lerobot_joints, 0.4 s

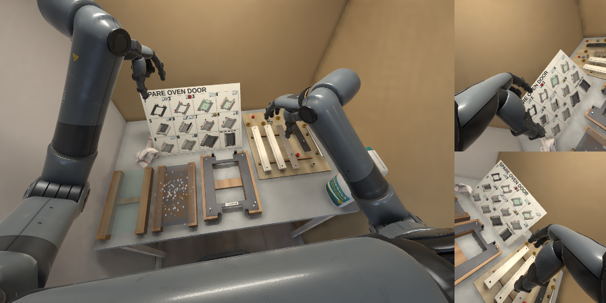R joints 7 39 -5 133 40 -89 15, 502 -240 248, 0 0 -100, 94 34 0, 85, tips 17 -4 123, 28 97 125, 6 97 125, -17 97 121. L joints 44 29 -15 113 38 -104 22, 600 143 372, 0 1 -100, -94 35 1, 51, tips 16 0 123, 28 -92 125, 6 -43 75, -13 -40 66. Torso joints 761. Base. Camera 121 -10 675, 57 -8 -82, -14 -99 0
{"right_j1.pos": 7.2, "right_j2.pos": 38.9, "right_j3.pos": -5.3, "right_j4.pos": 133.3, "right_j5.pos": 39.6, "right_j6.pos": -89.4, "right_j7.pos": 15.0, "right_grip.pos": 88, "right_thumb_x.pos": 16.8, "right_thumb_y.pos": -4.0, "right_thumb_z.pos": 123.4, "right_index_x.pos": 28.2, "right_index_y.pos": 97.0, "right_index_z.pos": 125.0, "right_middle_x.pos": 5.6, "right_middle_y.pos": 97.2, "right_middle_z.pos": 125.1, "right_ring_x.pos": -17.1, "right_ring_y.pos": 96.9, "right_ring_z.pos": 121.3, "left_j1.pos": 43.6, "left_j2.pos": 29.0, "left_j3.pos": -14.6, "left_j4.pos": 112.7, "left_j5.pos": 38.4, "left_j6.pos": -103.7, "left_j7.pos": 21.8, "left_grip.pos": 53, "left_thumb_x.pos": 16.5, "left_thumb_y.pos": -0.2, "left_thumb_z.pos": 123.4, "left_index_x.pos": 27.7, "left_index_y.pos": -91.8, "left_index_z.pos": 124.7, "left_middle_x.pos": 5.6, "left_middle_y.pos": -43.4, "left_middle_z.pos": 75.2, "left_ring_x.pos": -13.1, "left_ring_y.pos": -40.1, "left_ring_z.pos": 66.3, "t1.pos": 760.6, "forward.pos": 0.0, "left.pos": 0.0, "turn_left.pos": 0.0}

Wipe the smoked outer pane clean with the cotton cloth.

{"right_j1.pos": 7.2, "right_j2.pos": 38.9, "right_j3.pos": -5.3, "right_j4.pos": 133.2, "right_j5.pos": 39.6, "right_j6.pos": -89.4, "right_j7.pos": 15.0, "right_grip.pos": 88, "right_thumb_x.pos": 17.0, "right_thumb_y.pos": -3.6, "right_thumb_z.pos": 123.5, "right_index_x.pos": 28.3, "right_index_y.pos": 97.0, "right_index_z.pos": 125.0, "right_middle_x.pos": 5.6, "right_middle_y.pos": 97.2, "right_middle_z.pos": 125.1, "right_ring_x.pos": -16.8, "right_ring_y.pos": 96.8, "right_ring_z.pos": 121.2, "left_j1.pos": 43.6, "left_j2.pos": 29.0, "left_j3.pos": -14.7, "left_j4.pos": 112.6, "left_j5.pos": 38.4, "left_j6.pos": -103.7, "left_j7.pos": 21.8, "left_grip.pos": 83, "left_thumb_x.pos": 16.9, "left_thumb_y.pos": 11.3, "left_thumb_z.pos": 122.2, "left_index_x.pos": 28.9, "left_index_y.pos": -103.2, "left_index_z.pos": 124.1, "left_middle_x.pos": 5.6, "left_middle_y.pos": -80.8, "left_middle_z.pos": 120.9, "left_ring_x.pos": -14.5, "left_ring_y.pos": -68.1, "left_ring_z.pos": 114.0, "t1.pos": 760.6, "forward.pos": 0.0, "left.pos": 0.0, "turn_left.pos": 0.0}
